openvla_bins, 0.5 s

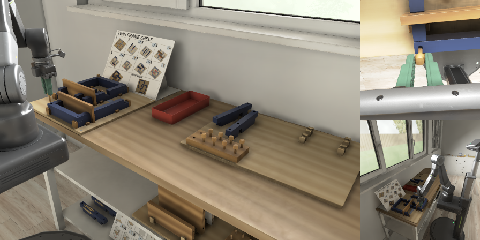R -558 -121 1362, 0 89 45, 77 28 -57, 15. Base. Camera 609, 0 -90 -44

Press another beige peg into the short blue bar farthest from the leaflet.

129 135 131 129 127 130 1 128 128 128
